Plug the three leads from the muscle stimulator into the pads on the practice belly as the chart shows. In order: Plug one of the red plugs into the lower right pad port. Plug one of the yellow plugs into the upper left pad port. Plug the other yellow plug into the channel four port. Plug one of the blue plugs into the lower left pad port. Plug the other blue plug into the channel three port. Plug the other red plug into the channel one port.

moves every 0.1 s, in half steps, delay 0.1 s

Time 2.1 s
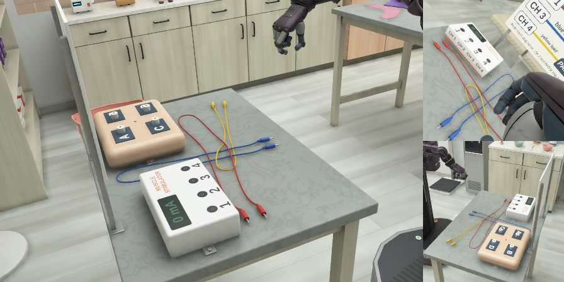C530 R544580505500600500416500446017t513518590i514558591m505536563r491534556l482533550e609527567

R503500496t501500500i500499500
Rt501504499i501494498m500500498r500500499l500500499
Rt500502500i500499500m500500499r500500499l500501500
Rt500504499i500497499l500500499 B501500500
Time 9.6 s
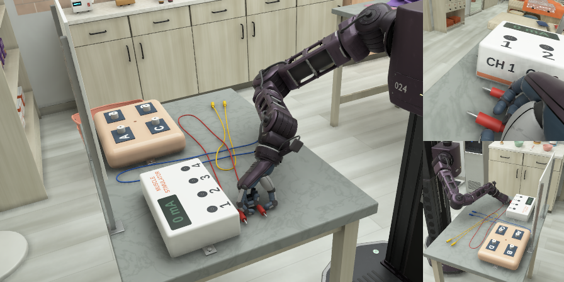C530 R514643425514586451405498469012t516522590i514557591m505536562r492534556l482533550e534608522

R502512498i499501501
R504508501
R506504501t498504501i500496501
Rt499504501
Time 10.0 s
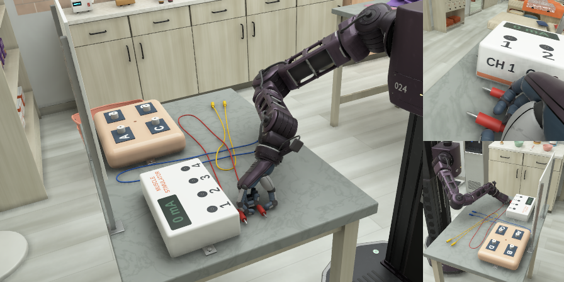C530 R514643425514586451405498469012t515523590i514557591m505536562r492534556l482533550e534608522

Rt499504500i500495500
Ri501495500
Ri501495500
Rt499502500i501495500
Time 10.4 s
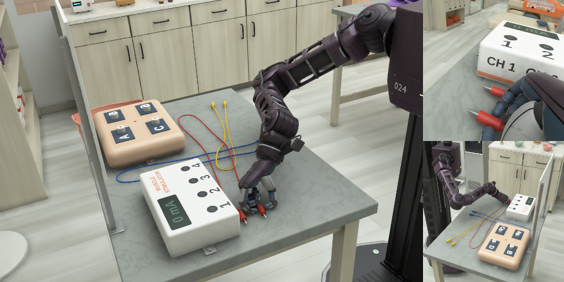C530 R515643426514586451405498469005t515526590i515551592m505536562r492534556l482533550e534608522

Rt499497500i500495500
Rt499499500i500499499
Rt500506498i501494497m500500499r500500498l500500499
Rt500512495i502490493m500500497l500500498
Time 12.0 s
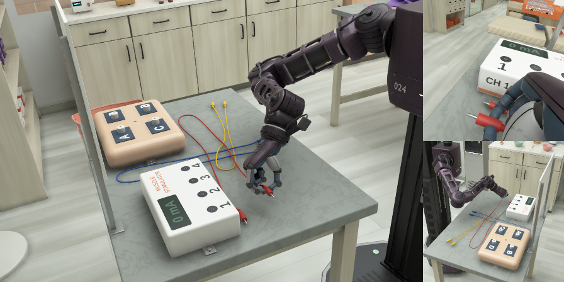C530 R518631427514586452405498469002t515528590i515547592m505536554r492534548l482534544e532603523

hold
hold
Rr500501499
hold
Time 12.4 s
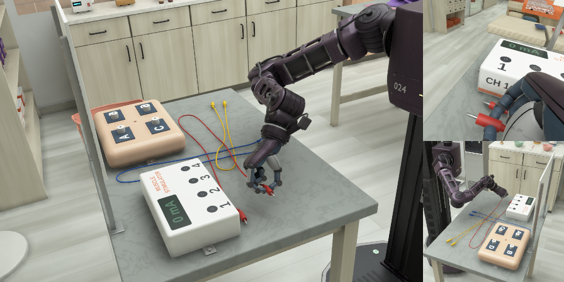C530 R518631427514586452405498469002t515528590i515547592m505537553r492535548l482535543e532603523

R500498502502500500500
R492494509506498503500
R484486522512498504500
R471478540521496508500
R458468556529494511500
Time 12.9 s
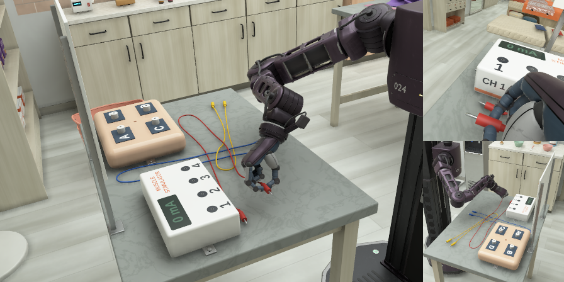C530 R516629430513589456405498468002t515528590i515547592m505537553r492535547l482535543e530600525

R451464565532490513500e482424534
R448460570536490514500e482404538
R447458574536492514500t501507497r499501500e487396532
R445458574538492514500t502509496i502492495e494404534
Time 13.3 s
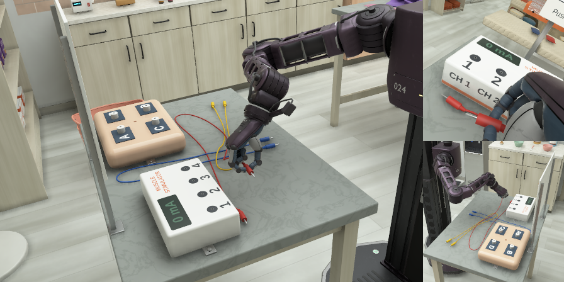C530 R506623444507597478408498462002t515528590i515547592m505537553r492535547l482535543e527583531

R445462574536492514500t502510495i502490494e501418529
R445464576536490514500t501508496i501492495e507432530
R444470580534492514500t501506497i500494496r500501499e513458533
R442476584534492516500e515474533
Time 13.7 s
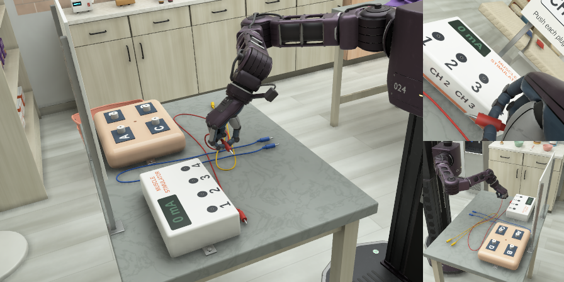C530 R495616460498600502410499456002t515528590i516547592m505537553r491536547l482535543e529570537

R439482585532492517500t501508497i501493496e520486536
R437484587531492519500t501509496i502491495e520488536
R437486589529492519500t501511495i502490494
R437488589529492519500t502512494i502488493
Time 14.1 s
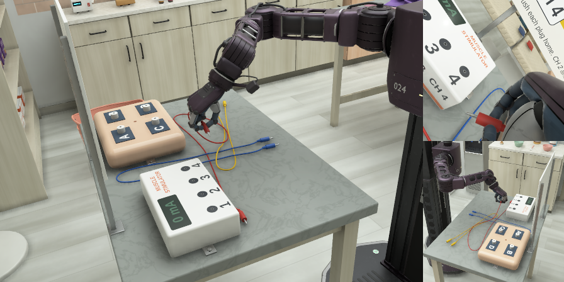C530 R482612477486597522413499451002t515528590i518547591m505537553r491537547l482535543e532568544

R439488589529492519500t502514493i499487492
R437488589529492519500
R436486591529492519500
R439488589529492519500
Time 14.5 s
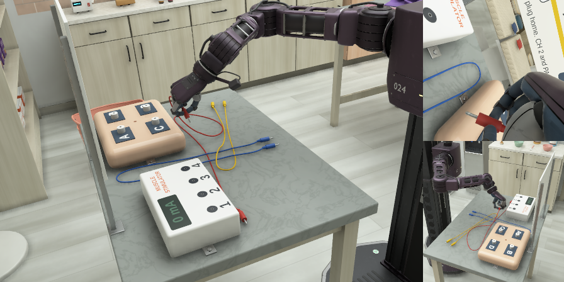C530 R469610496473588539416498446001t515528590i516546591m505537553r491537547l482535543e536568549

R439490589529492519500
R441492586529494519500
R444494580527494519500
R450498573523494518500
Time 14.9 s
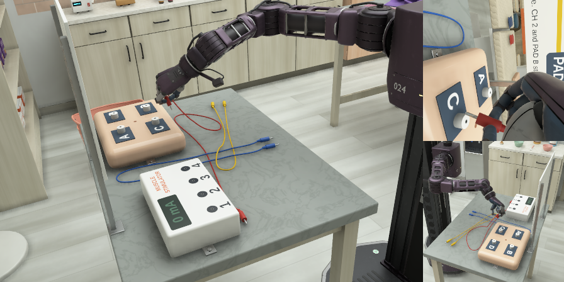C530 R457608514462575553419500442001t515528590i516546591m505537553r491537547l482535543e539569553

R454502568521492518500
R457506562522494516500t503515492
R460508558521494518500
R460508556519494517500
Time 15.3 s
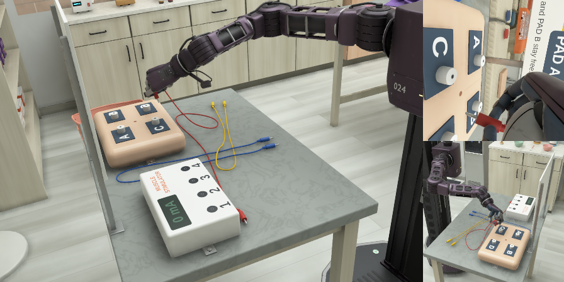C530 R447608528452562562421500438001t515528590i516546591m505537553r491537547l482535543e540571554

R465508555518494515500
R470506546516494513500t502513493i502489493
R479504531513496510500
R487502518t502508496i501493496m500501499
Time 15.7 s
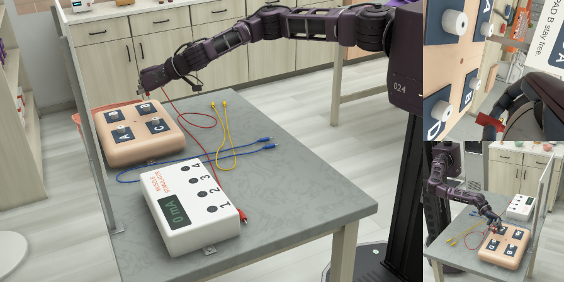C530 R440609538444549566424500435001t515528590i516546591m505537553r491537547l482535543e540572554

R495498507504498503500t501506497i501495498
hold
hold
Ri501494497
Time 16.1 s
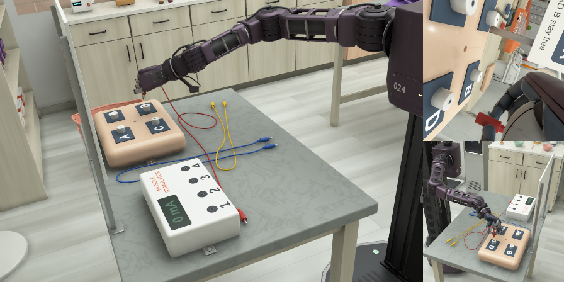C530 R439610540442547567425501434003t516527590i516547592m505538552r491537547l482535543e540573554

hold
hold
hold
hold
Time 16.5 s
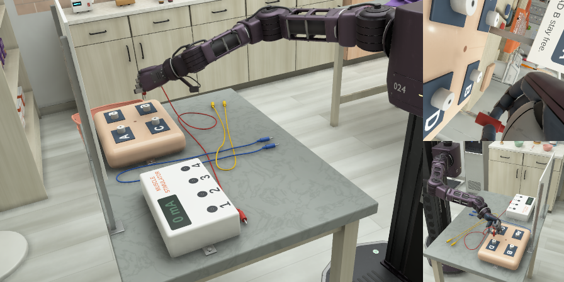C530 R439609540442547567425501434003t516528590i515547592m505538552r491537547l482535543e540573554

hold
R501506496502500502500
R501514494504500503500e497500495
R501520494
R503520496504500501500
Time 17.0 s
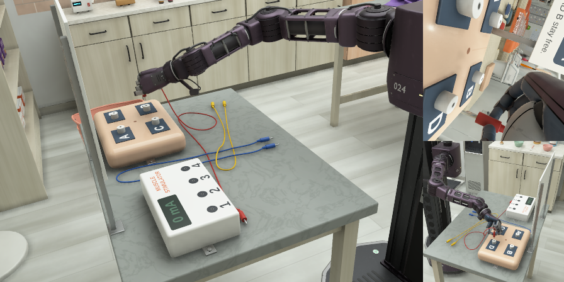C530 R438612539442545568425501434003t516528590i515547592m505538552r491537547l482535543e539573553

R502520498
R502518498
R502514498
R502508498
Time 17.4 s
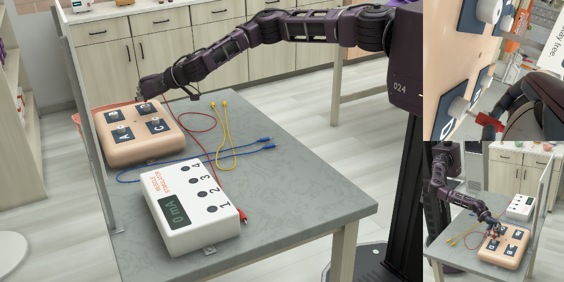C530 R439616539442544568425501434003t516528590i515547592m505538552r491537547l482535543e539574552

R502504498
Rt500507497i501493495
Rt501508497i502492495
Rt501510496i502490494
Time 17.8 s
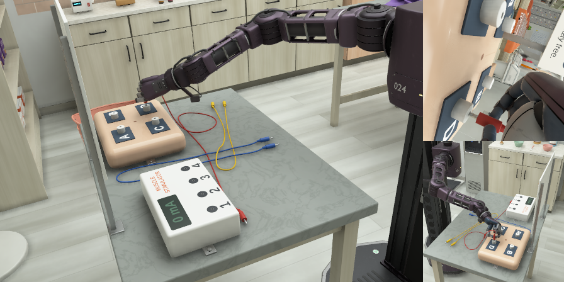C530 R439616539442545568425501434002t515528590i515547592m505538552r491537547l482535543e539574552

Rt501511495i502489494
R502502500t502517491i502484489m500499501
R502506502498500502500t502518490i502482487
R502508502496500501500t503519489i503481486
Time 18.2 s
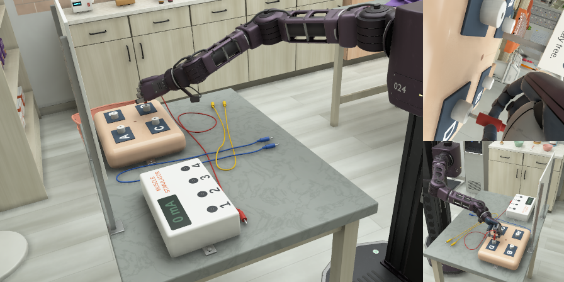C530 R439616539441545568425501434001t514528590i516547592m505538553r491537547l482535543e539574552

R502510502
R502512500
R502514500i504482487
R502512500
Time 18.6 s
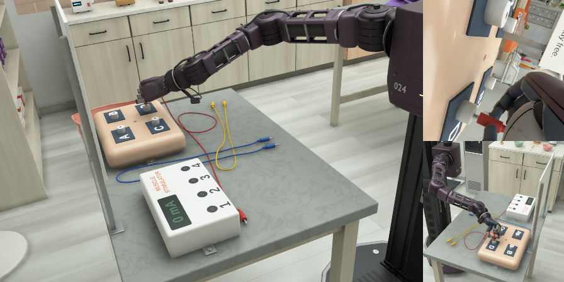C530 R439618539441545567425499434001t514529590i515547592m505537553r491537547l482535543e539575552

hold
hold
hold
R502512500
R504516501
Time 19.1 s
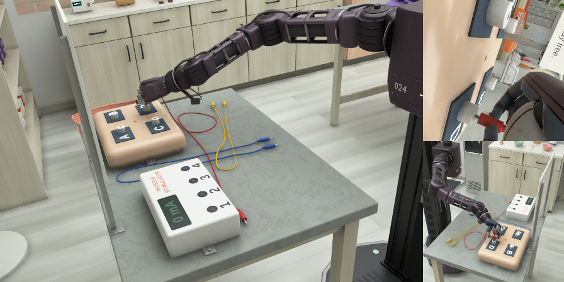C530 R439618539441545567425499434001t514529590i515547592m505537553r491537547l482535543e539575552

R504520503
R502522502
R501520504
R502512502
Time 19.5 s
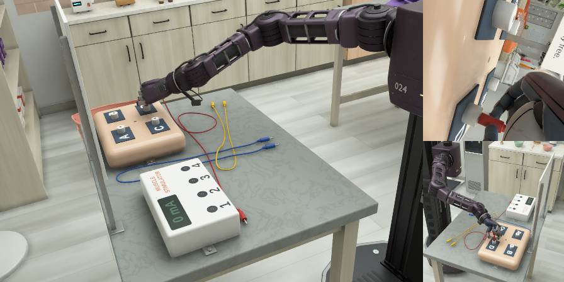C530 R439619539441545567425499434001t514529589i515547592m505537553r491537547l482535543e539576552

R500504500
R500496498
R500494498
hold
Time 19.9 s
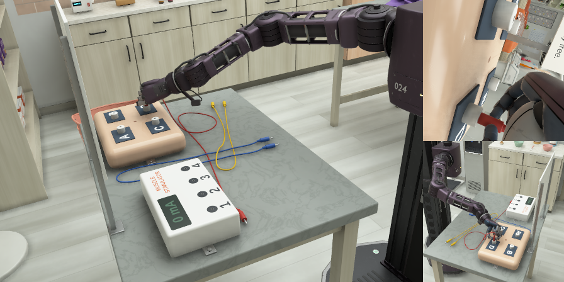C530 R439619539441546567425499434001t515529590i516547592m505537553r491537547l482535543e539576552

hold
Rt503515492i503485490m500501499
Rt502510495i502489494l500501499
R500500498t502509496i502491495l500501500
R500504498
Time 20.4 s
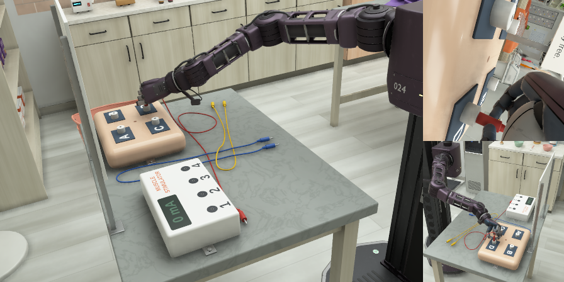C530 R439618539441545567425499434002t516528590i517547592m505538552r491537547l482536542e539575552

R500506500t500505498i499495497
R502508498500500500500t499501500i497498499l500499500
Rt500498500i497501499
Rt501496500i499504500
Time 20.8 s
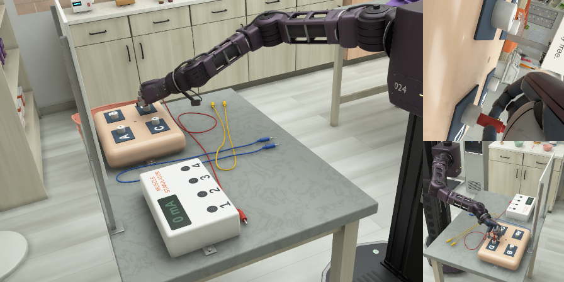C530 R439619539441545567425499434004t515527590i516548592m505538552r491537547l481535542e539576552

Rt500492500i498510499m500499503r500499502l500500501
Rt499492500i498511499m500499505l501499504
Rt499498500i499506499m500500506r500498505l501499503
Rm500500505r500499503l501499505
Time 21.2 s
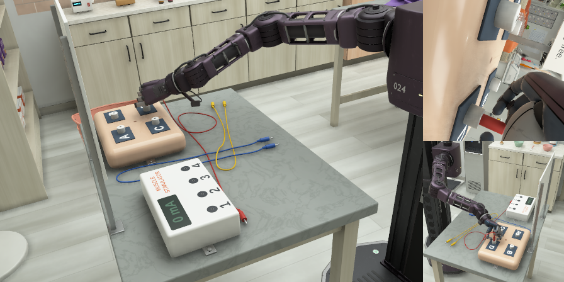C530 R439620539441545567424499434016t514519590i514558591m505537557r491535549l482534545e539576552

R503496496i500499500m500500504r500499505
R507494495m500499504r500499504l500499503
R512488488l500499502
R520480479l500500501
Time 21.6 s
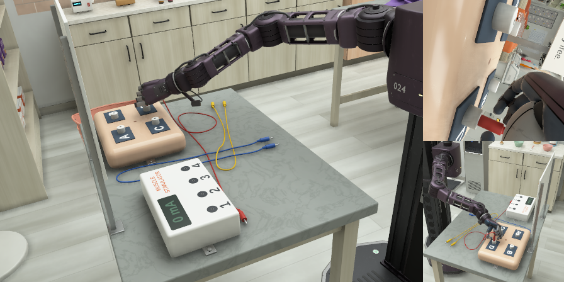C530 R439619538441546567424499434013t514521590i514557591m505537562r492534554l482533549e539576553

R527470470r500500501
R532458465
R532448467
R530440466
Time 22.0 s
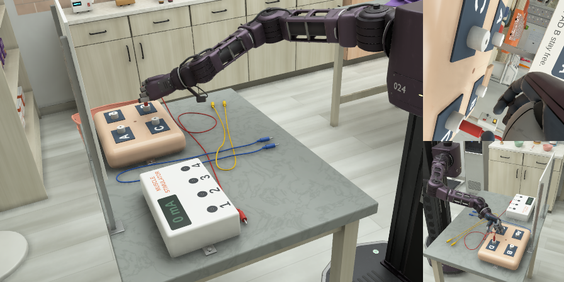C530 R445611532441545567425499434013t514521590i514557591m505537562r492534555l482533550e541573555

R525444474
R517456481
R510474487
hold
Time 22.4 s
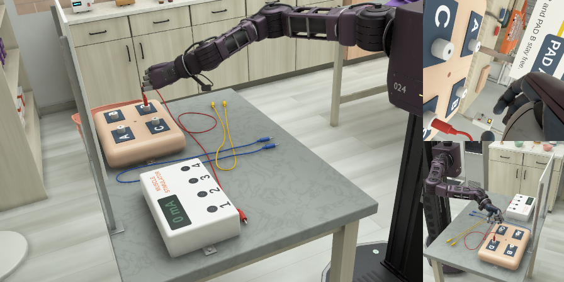C530 R448603528441545567425499434013t514521590i514557591m505537562r492534555l482533550e542571556

R503496496
R502498498
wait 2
R507500505498504500500
R516502513496508497500
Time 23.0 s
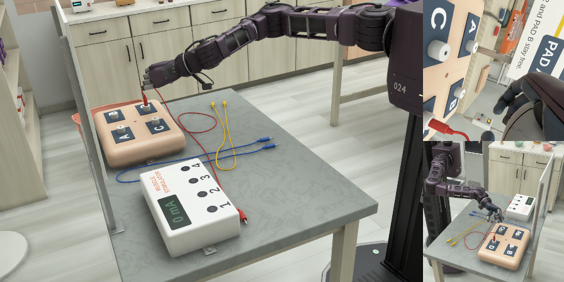C530 R449603528442546567424499435013t514521590i514557591m505537562r492534555l482533550e542571556

R530504527493516495500
R542506541491522492500
R552512553487528490500
R559518560486532490500
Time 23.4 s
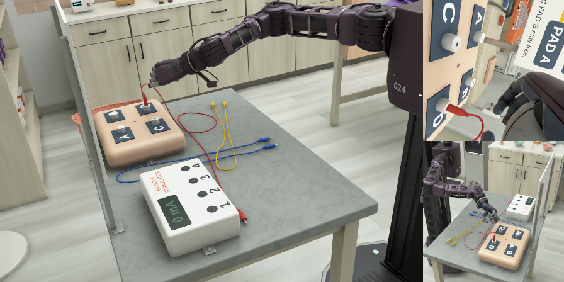C530 R456604535453552571416499446013t514521590i514557591m505537562r492534555l482533550e546571560

R563526563486532490500
R566532566485530491500
R568540568485530493500
R570546570485530493500
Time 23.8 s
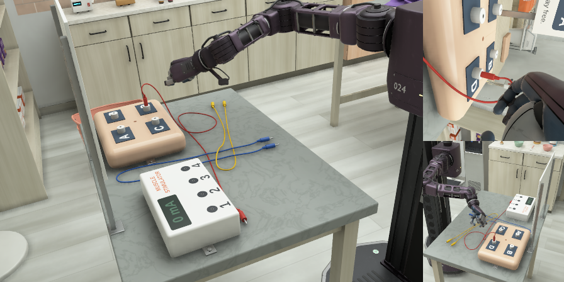C530 R469611548471562573407499464013t514521590i514557591m505537562r492534555l482533550e555570567

R568548568485528495500
R564550565485526495500
R559554558486524498500
R552556553486524500500
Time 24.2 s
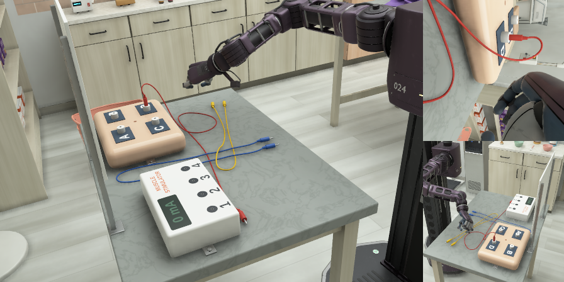C530 R482621561486570570402499481013t514521590i514557591m505537562r492534555l482533550e564569572

R545554544488520502500
R537548536489516502500
R526536525493512503500
R518524515496508501500
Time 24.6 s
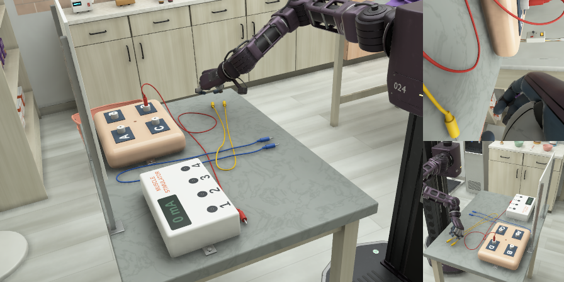C530 R490631569492575566400496493013t514521590i514557591m505537562r492534555l482533550e568568574

R509510506
R504504503
hold
hold
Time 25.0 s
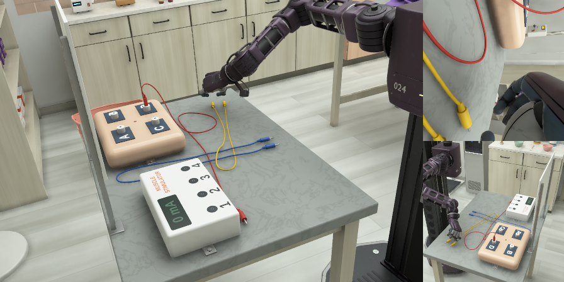C530 R491633570493575566400496495013t514521590i514557591m505537562r492534555l482533550e568568574

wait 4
R499498496
hold
hold
hold
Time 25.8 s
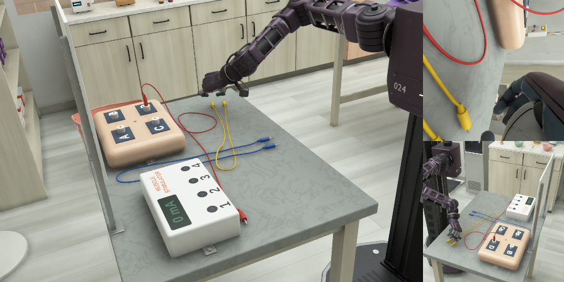C530 R491632569493575566400496495013t514521590i514557591m505537562r492534555l482533550e568568574

R500508498500502500500
R498518498500504500500
R496530497500506500500
R494534497500506500500
R496532497
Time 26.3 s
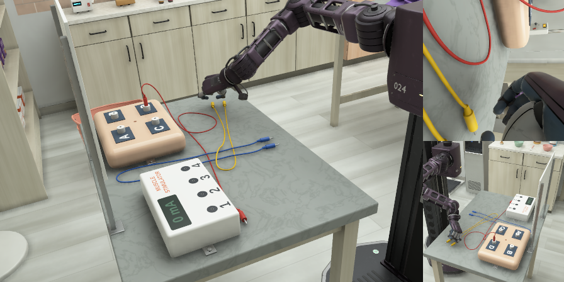C530 R490637569495575566400496497013t514521590i514557591m505537562r492534555l482533550e565569572

R498526498500502500500
R500520498
R502514498
hold
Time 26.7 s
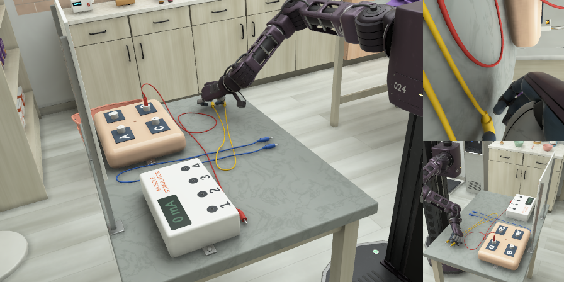C530 R490641569496575566400496499012t512522590i514557591m505537562r492534555l482533550e562571571

Rt504499501
hold
hold
R500502498
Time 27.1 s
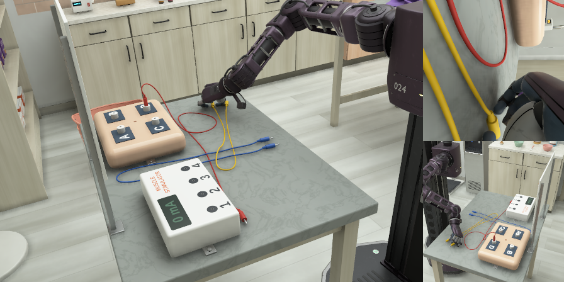C530 R490642569496576565400496499012t514522590i514557591m505537562r492534555l482533550e562571571

hold
Ri500499500
Rt501504501i500496500
hold
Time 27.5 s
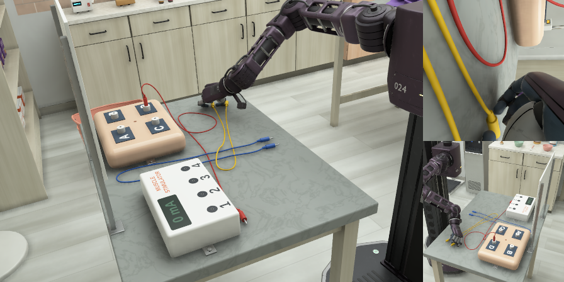C530 R490642569496575565400496499011t513522590i514556591m505537562r492534555l482533550e562571571

Ri500495501
Ri500495500
Rt501502500
Rt501497500i501495500
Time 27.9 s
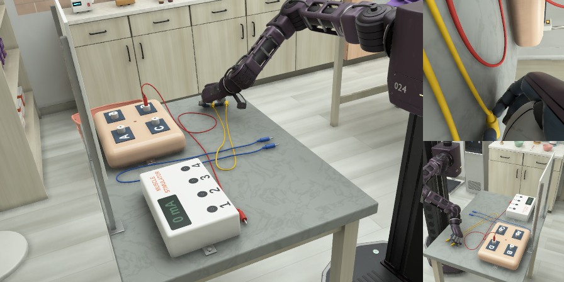C530 R490642569496575565400496499006t513526590i515552592m505537562r492534555l482533550e562571571

Ri501495500
Ri501495500
Ri501494500
hold
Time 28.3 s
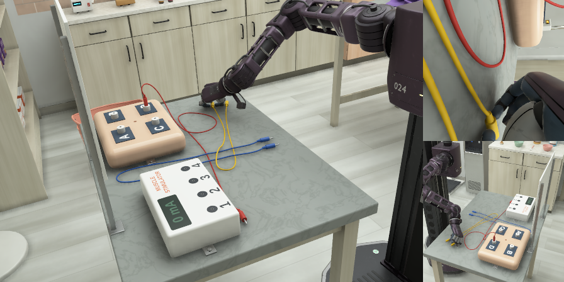C530 R490642569496575566400495499007t514523590i515549592m505537562r492534555l482533550e562571571

Ri500494499
Ri501494499
Rt500506498i501494496m500500499r500500499
Rt501512495i502490493m500500497r500500497l501500498
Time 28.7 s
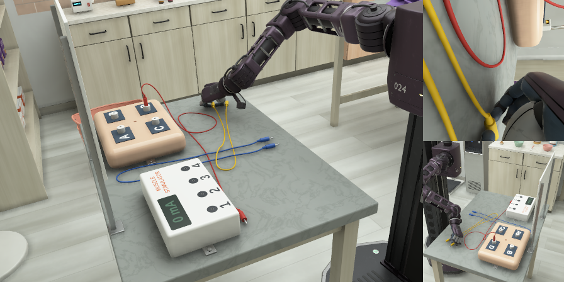C530 R490642569496575565400495499005t514523590i516545592m505537562r492534555l482533550e562571571

Rt502516493i503487491
Rt502514494m500500497
R502500498i503486491m500500497r500500498l500500498
R502496498t502514493r500500498
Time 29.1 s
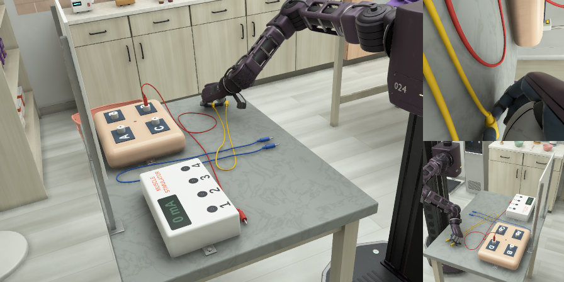C530 R490642569496575565400496499003t514526590i516546592m505537558r492534552l482533547e562571571

R502486500i503485490m500500497r500500498l500500498
R504474499t502512494i503487491r500500498l501501498
R511460498t501507497i502491495m500500498r500500498
R516450499t500505497i501492496m500500498r500501498l500501498
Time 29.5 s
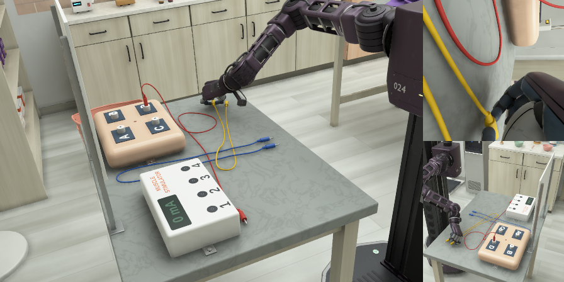C530 R491638569496576565400496499003t515526591i516546592m505537555r492534550l482534545e565569573

R518452499r500501498
R516460499t500506497m500501498
R511476498r500501499l500501499
hold
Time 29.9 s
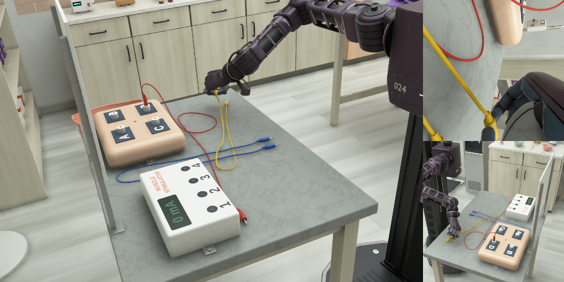C530 R494630569496576565400496499003t515526591i515546592m505538553r492535548l482535543e570567575

hold
hold
R497496495496504501500
R491490490492506501500
R485480483484510501500
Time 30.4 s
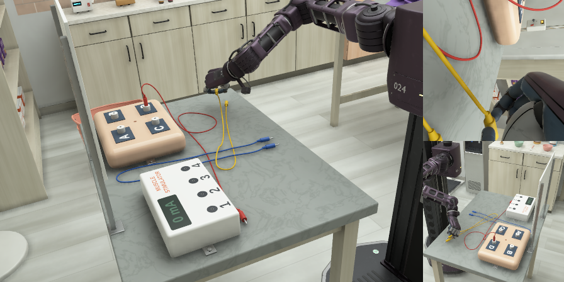C530 R493629569497577564400496500004t515526591i516546592m505538553r492535547l482535543e570567575

R479474478477514502500
R476468474471518503500
R472466471467520505500
R471464469467520505500
